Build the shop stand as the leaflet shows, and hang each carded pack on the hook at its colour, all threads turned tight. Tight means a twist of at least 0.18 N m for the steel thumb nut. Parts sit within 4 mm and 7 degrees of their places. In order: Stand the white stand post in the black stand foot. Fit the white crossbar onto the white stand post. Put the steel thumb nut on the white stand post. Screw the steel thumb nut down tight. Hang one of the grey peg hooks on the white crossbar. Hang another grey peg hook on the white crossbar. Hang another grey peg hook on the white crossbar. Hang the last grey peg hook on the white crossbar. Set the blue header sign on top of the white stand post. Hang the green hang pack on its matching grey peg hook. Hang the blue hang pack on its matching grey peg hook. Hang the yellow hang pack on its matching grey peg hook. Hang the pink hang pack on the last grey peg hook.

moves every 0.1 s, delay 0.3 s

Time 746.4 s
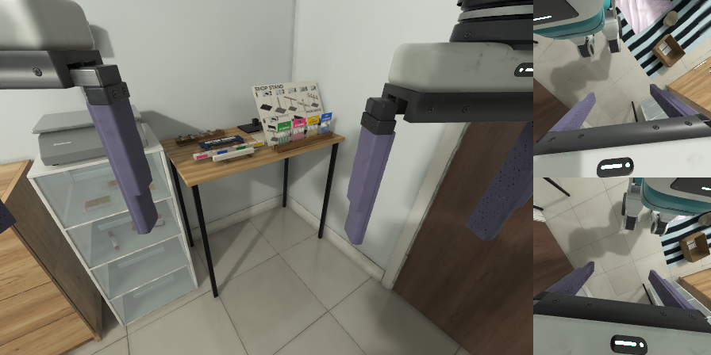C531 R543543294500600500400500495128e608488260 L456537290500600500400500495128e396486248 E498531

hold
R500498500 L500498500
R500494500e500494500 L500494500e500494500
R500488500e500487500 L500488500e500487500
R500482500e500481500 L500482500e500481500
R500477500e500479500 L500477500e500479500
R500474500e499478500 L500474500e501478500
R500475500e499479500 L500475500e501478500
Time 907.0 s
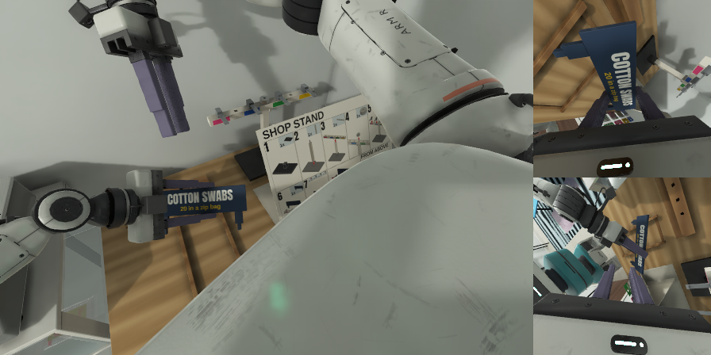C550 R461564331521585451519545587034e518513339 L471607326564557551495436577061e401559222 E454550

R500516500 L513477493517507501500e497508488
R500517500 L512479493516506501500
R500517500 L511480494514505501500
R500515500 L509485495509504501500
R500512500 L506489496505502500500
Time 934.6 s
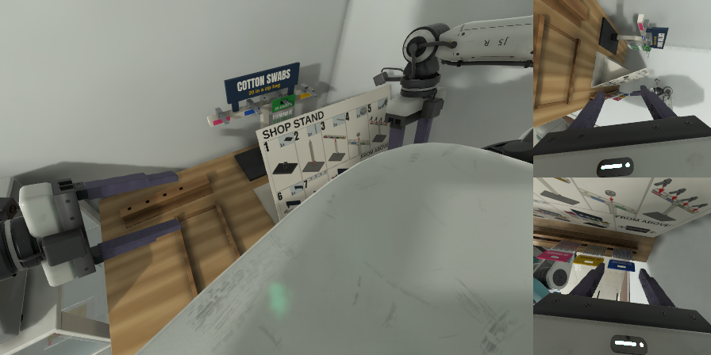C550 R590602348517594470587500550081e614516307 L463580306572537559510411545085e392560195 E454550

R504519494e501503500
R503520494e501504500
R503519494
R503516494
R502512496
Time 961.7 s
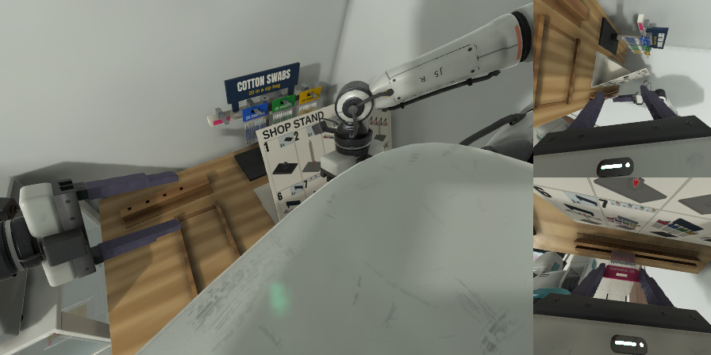C550 R552617321517594471586500551078e601511323 L463580306572537559510411545085e392560195 E454550

hold
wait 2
R500493500
R500485500
R500479500
R499475500
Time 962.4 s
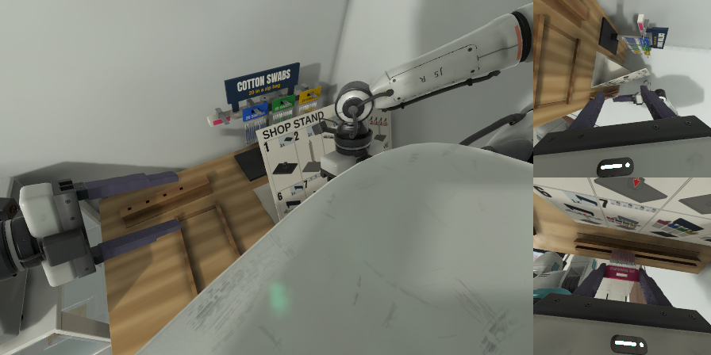C550 R552616320517594470586500551075e601510322 L463581306572537559510411545085e392560195 E454550

R492467500500499500500
R483461500500497501500
R474459501499491505500
R466461501497484510500
R462464502497477514500
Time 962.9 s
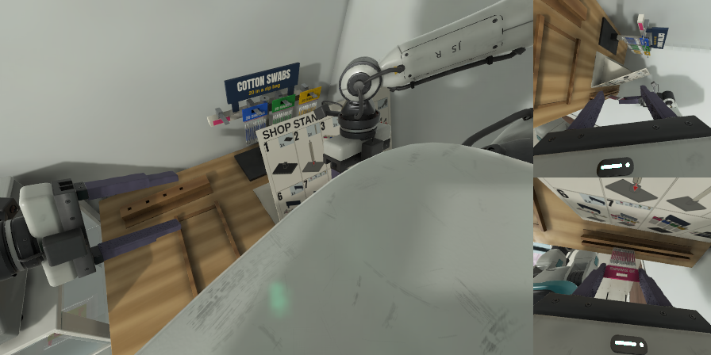C550 R550602321517594471586500552075e602504318 L463580306572537559510411545085e392560195 E454550

R462468503498473516500
R462472504499470516500e489517519
R462474505500468516500e483496515
R461476505502468516500e481478508
R461477506503468516500e480474505
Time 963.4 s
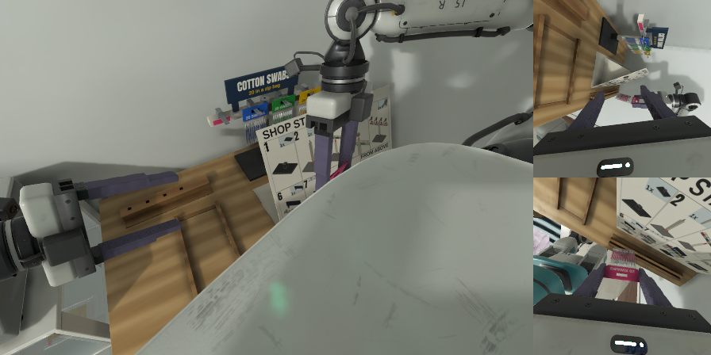C550 R532582322506596474558518579075e600514325 L463581306572538559510411545085e392560195 E454550

R461479508505467515500
R461481511506467515500
R463483512507467514500
R465485513509466512500
R466488514510466511500
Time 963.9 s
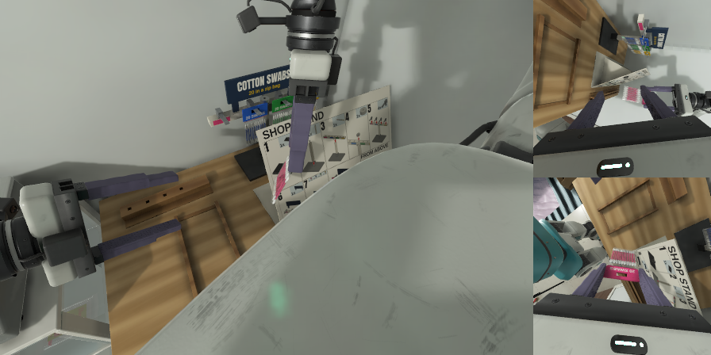C550 R511570325495598479495520598075e588501329 L463581306572538559510411545085e392560195 E454550

R468490516511465510500
R471494518513464508500
R474498520515464507500
R477502521515465505500
R481505521516465503500
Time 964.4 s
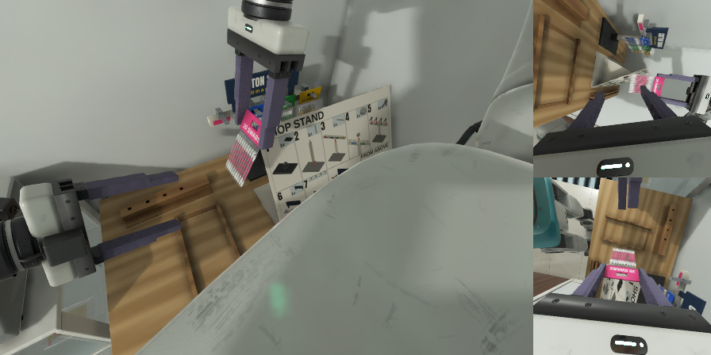C550 R493563333485598490434498575075e576494331 L463581306572538559510411545085e392560195 E454550

R485508522517465501500
R488511523518465499500
R492514524518466496500e490504506
R495518525519467494500e490505506
R497525527518469492500e490505506
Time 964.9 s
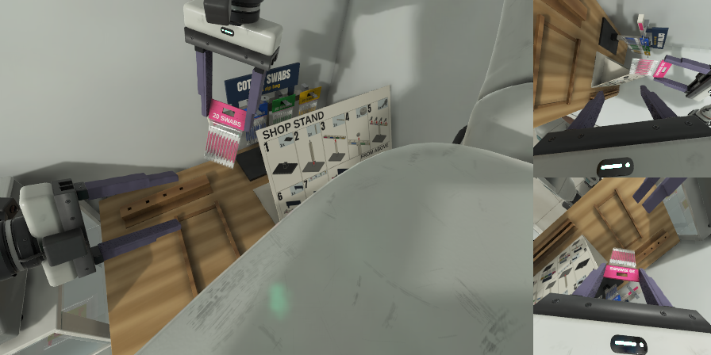C550 R482565344480598507403479515075e569494334 L463580306572538559510411545085e392560195 E454550

R499531528516472491500e488507507
R499535526511481494500
R499534522506491497500
R500526514
R499517508
